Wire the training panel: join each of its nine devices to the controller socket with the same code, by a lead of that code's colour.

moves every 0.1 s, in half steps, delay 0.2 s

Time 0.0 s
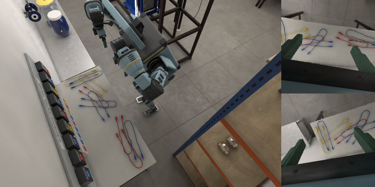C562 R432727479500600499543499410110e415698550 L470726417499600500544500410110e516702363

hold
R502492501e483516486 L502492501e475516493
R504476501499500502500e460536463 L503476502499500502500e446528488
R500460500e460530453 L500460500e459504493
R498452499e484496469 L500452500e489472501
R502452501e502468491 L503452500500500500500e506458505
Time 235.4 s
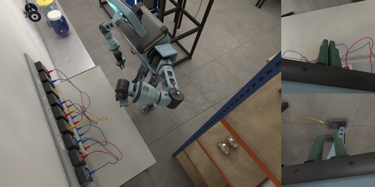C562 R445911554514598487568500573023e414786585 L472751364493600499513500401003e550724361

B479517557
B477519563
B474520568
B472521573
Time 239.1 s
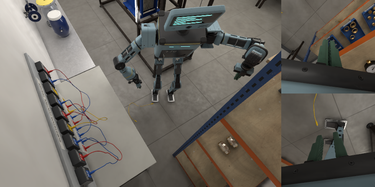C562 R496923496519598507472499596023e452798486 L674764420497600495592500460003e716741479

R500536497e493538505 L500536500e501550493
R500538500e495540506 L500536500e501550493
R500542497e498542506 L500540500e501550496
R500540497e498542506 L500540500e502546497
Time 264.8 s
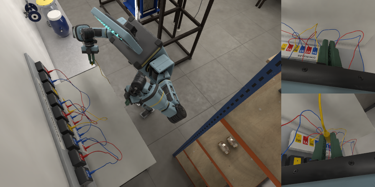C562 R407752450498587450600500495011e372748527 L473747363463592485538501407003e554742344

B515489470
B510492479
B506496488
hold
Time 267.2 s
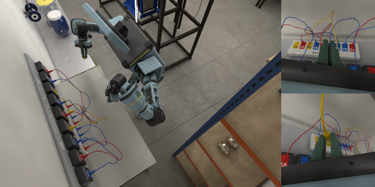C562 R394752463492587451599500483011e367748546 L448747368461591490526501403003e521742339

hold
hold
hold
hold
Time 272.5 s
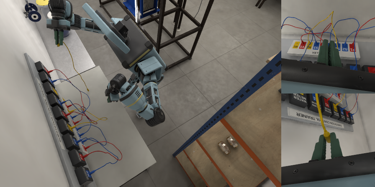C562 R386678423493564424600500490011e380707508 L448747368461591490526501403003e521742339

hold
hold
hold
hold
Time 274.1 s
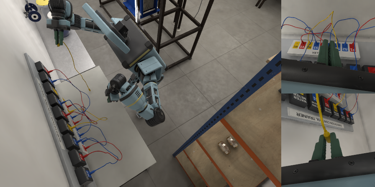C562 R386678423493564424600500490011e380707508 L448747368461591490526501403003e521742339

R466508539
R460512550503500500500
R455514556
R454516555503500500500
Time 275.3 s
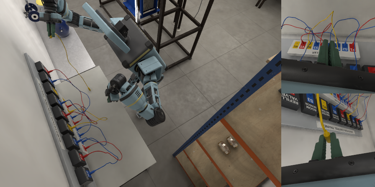C562 R363688451491568427599500488011e371719529 L448747368461591490526501403003e521742339

R484612508517528495500e490546533
R499616479521534493500
R514608447521540493500
R523590426519544492500
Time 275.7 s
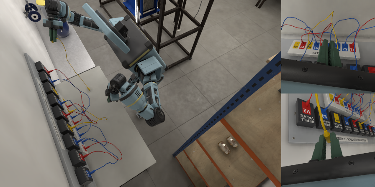C562 R357707457482574435596500473011e369728540 L448747369461591490526501403003e521743339

R527572409515544491500
R530554398511542493500e512472402
R527540392508540493500e524456396
R527532389505540494500e533464388
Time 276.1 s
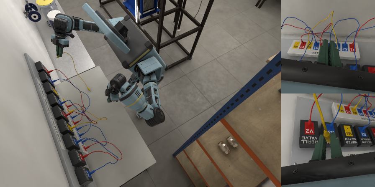C562 R361728442469583454583500445011e368730528 L448747368461591490526501403003e521743339

R526536387505538494500e540484379
R523538388504534495500e548492382
R515556404501526496500e540508404
R506582425500518497500e525532433
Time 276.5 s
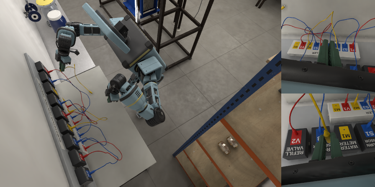C562 R366736419462587469564500423011e374723504 L448747368461592490526501403003e521743339

R495606458500510497500e503552467
R491618483e487564494
R491624495e480570509
R496624499e483568512
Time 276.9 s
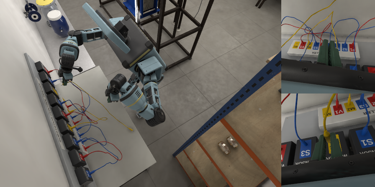C562 R368753402459588476551500414011e380729489 L448747368461591490526501403003e521742339

R500626503e486574512
R505620504e491576508
R506606505
R505588504
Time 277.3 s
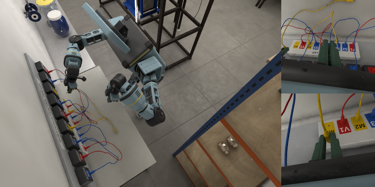C562 R367779402460588476551500414011e376744491 L448747368461591490526501403003e521742339

R498574499
R489560494
R480534487
R476512486
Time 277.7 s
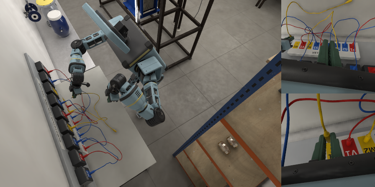C562 R367799402460588476551500414011e376756492 L448747368461591490526501403003e521742339

R483500489
R492498497
hold
hold
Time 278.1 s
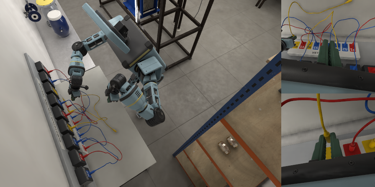C562 R363804400460588476551500414011e377758490 L448747368461591490526501403003e521742339

hold
hold
hold
R494492495500500503500
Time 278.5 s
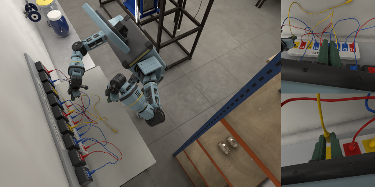C562 R363804400460588476551500414011e377758490 L448747368461591490526501403003e521742339

R488484493498502506500
R483484489496502505500e502484494
R482488488498502503500
R482492488499500502500
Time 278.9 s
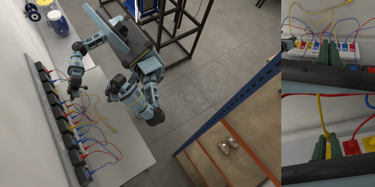C562 R362803399459588476551500414011e377757490 L448747368461591490526501403003e521742339

R482498491
R483500492499500502500
R486500492
R488500493
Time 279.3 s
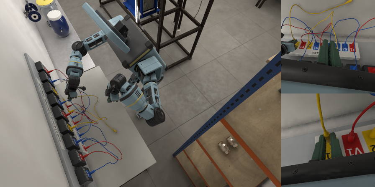C562 R358800397457586475550500414011e378756488 L448747368461591490526501403003e521742339

R486498492
R485498490
R483498489
R482498488
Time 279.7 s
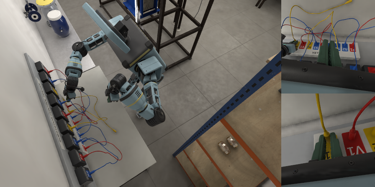C562 R355801395457587475550500413011e379756487 L448747368461591490526501403003e521742339

R479498488
hold
hold
hold
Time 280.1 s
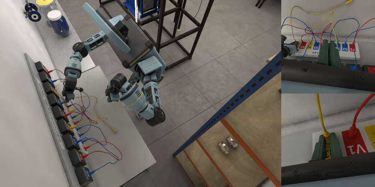C562 R354800394458587476550500413011e380755485 L448747369461591490526501403003e521742339

R489498494 L498516493
R495498496496500505512 L500534490500494500500
R497498498 L501556486501474498500
L505572481501452498500
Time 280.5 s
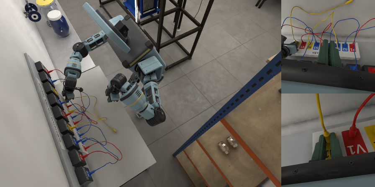C562 R354800394458587476550500413011e380755485 L448748368461591490526501403003e522743339

R503494502 L509580479500434497500
R509482505 L513582480500422497500
R518462509 L516582482500416500500
R526442516 L520582485500414500500
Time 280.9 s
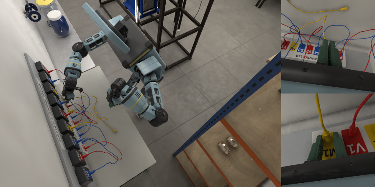C562 R354800394456586475550500413023e379755486 L449760365465592481549501413003e526746339

R535412523e488452516 L523582487501416498500
R541392525e490438515 L523582490501416498500e477518497
R537374521e498430506 L526582490500416500500e483512499
R528372520501500498500e503432502 L526580493500416500500e486510499
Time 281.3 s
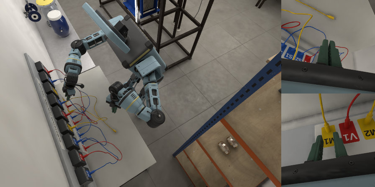C562 R359788397456586474550500413023e377750488 L453780361486592464593500464003e522752339

R518384532502500497500e500440513 L527582496502416501500e486516502
R512410553504500495500e491454531 L528582497502416501500e493524502
R509434589505498491500e473468563 L528582500503414500500e498530503
R509452617507494488483e464466597 L524580501500418500500e498530503
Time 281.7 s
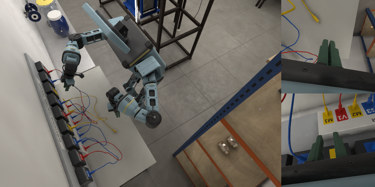C562 R366762403457586475550500414023e377736491 L459797359509592463597500525003e518754339

R510468636508488486500e466460624 L514582498500432500500
R512482640508482486500e472472631 L499578492500452500500
R512490642511480486500e481484633 L466562473500474500500
R512496642511480486500e492490632 L432540457500492503521
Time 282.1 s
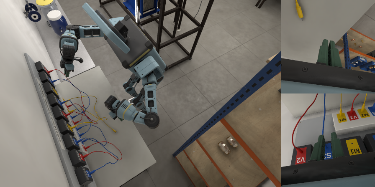C562 R367751422463590476553500415015e371728509 L463813359526593473571500570003e518761340

R511498644511480486500e501500631 L419522451
R510504646511478486500e509514630 L424512455500500500500
R510504646513478487500 L441504466
R511506641514480488500 L462500477
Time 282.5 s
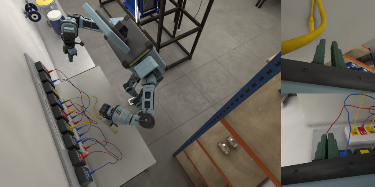C562 R370748456476595478566500425003e369726538 L452825351530593479558500581021e509766340

R510506623512486489500e535510604 L483498489
R508506603510492490500e537502588
R506504573508496493500
R502504545505498497500 L500500500
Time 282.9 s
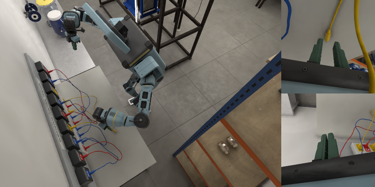C562 R372749482485597483576500434003e374730563 L444826346531593479558500582024e501767341

R501504518
R499502504501500498500 L498500499
R500500500
hold
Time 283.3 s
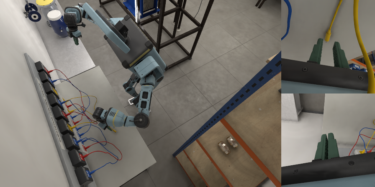C562 R373750496489599487577500437003e379731572 L443826346530593478558500581024e501767341

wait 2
L504508498
L509516495
L516528490
L517534488500498500500
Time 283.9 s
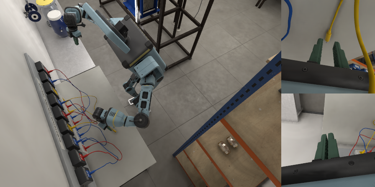C562 R373750496490599487577500437003e379731572 L443826345530593478558500581024e502767341

L516538490
L509536492
L505530497
L503520500
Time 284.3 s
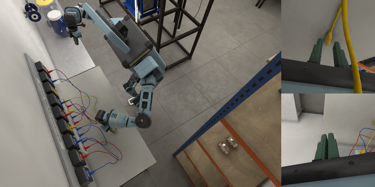C562 R373750496490599487577500437003e379731572 L447832343531593479557500582024e504769341

L500512500
L500512500500500500476
hold
hold
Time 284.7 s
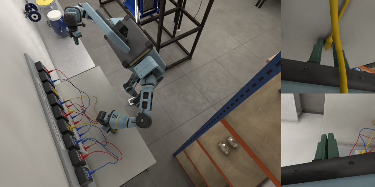C562 R373750496490599487577500437003e379731572 L447836343530593478557500582024e505770342

hold
hold
hold
hold
hold
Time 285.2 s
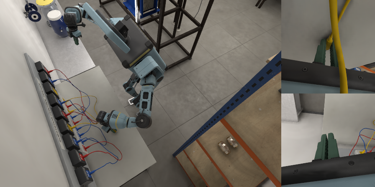C562 R373750496490599487577500437003e379731572 L447836343531593478557501582011e505770342

L503496500
L509480502
L526458513
L546448529
L572458542
L584470549
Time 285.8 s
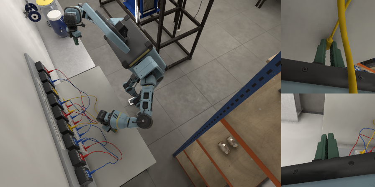C562 R373750496490599487577500437003e379731572 L449834343530593478557500582011e507769341

L570462540501508498500
L545444530501520498500
L501424524500534500500e504470495
L465412528500548500500
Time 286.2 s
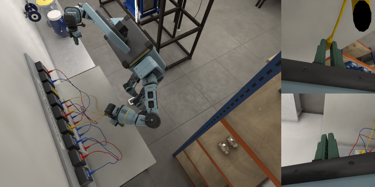C562 R373750496490599487577500437003e379731572 L465824353530593477559501580011e521764340

L432410538501558498500e428480491
L415414550501564498500e404464493
L403420558498566499500e389436499
L400424561500566500500e394414508
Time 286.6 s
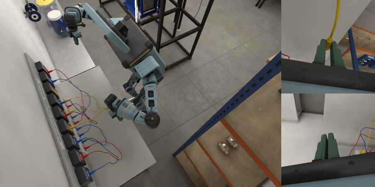C562 R373750496490599487577500437003e379731572 L460806359521593470582500557012e515758339

L398428564500566500500e400398520
L397432566500566500500e411392529
L397434566502566501500e420410539
L397434569502566501500e425436543
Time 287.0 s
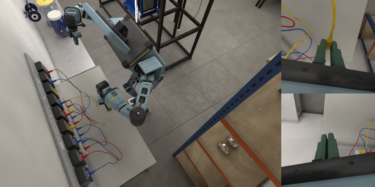C562 R373750496490599487577500437003e378731572 L439790372505593462599499511012e492741341

L397436572500568503500
L396438573500568503500
L395438575502568501500
L395440575500570500500e439476548
